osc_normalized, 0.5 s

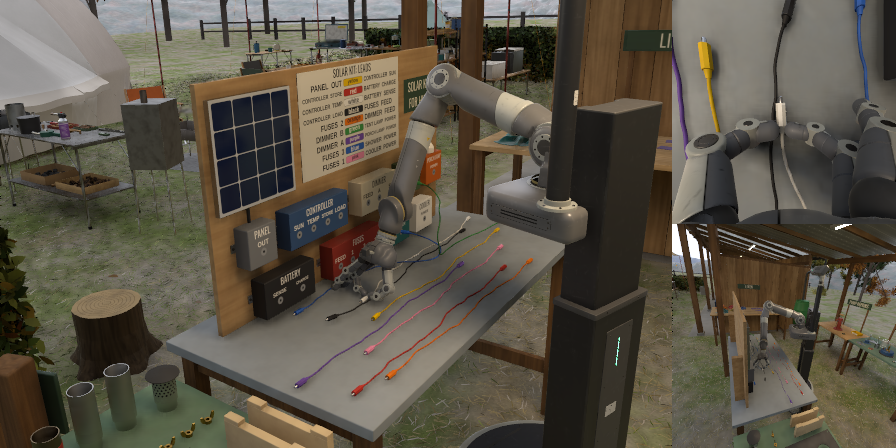R 452 337 9, 0 43 -90, 96 25 11, 6, tips 0 -18 157, 30 98 175, 0 11 161, -30 111 168. Base. Camera -923 1364 851, 78 -53 -33, -57 -82 -4

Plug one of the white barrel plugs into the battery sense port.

[-0.161, 0.008, 0.348, 0.020, 0.015, -0.200, 1.00, 0.000, 0.000, 0.000, 0.000, -0.021, 0.006, 0.000, 0.000, 0.000, 0.000, -0.038, 0.022, 0.000, 0.000, 0.000]
